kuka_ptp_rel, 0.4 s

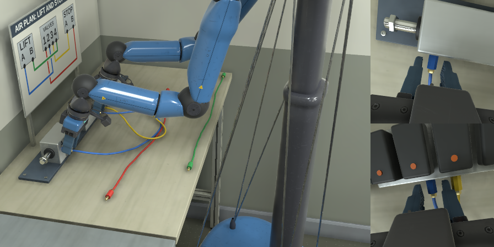R joints -38 31 64 -1 -74 27, 568 162 66, 29 20 -94, 21 -97 -14, 32. L joints 26 8 99 3 -88 -13, 510 413 66, 31 9 -95, 23 -97 -2, 32. Torso joints 775. Base. Camera -397 1483 925, 37 -78 -50, -90 -43 0

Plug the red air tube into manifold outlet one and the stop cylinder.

R: PTP_REL {A1 0.22, A2 -4.62, A3 13.87, A4 -3.27, A5 -10.72, A6 8.10}
L: PTP_REL {A1 0.48, A2 -2.31, A3 9.02, A4 -2.77, A5 -6.29, A6 9.09}
SET_base({forward 0.4, left 0.1, turn_left 0.00})
